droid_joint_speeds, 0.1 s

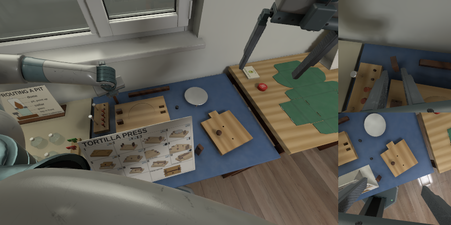R joints 112 38 -87 115 -67 98 -101, 498 -156 476, 0 0 -100, 0 -100 0, 128. L joints 75 66 -105 120 42 -80 114, 535 461 122, 31 36 -88, 73 -68 -2, 30. Torso joints 770. Base. Head 16 57. Camera 123 20 741, 52 15 -84, 27 -96 0

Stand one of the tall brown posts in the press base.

[0.00, 0.00, 0.00, 0.00, 0.00, 0.00, 0.00, 0.00, -0.05, -0.07, 0.00, -0.02, -0.21, -0.15, 0.22, 0.76, 0.000, 0.000, 0.000, 0.00, 0.00, 0.00]
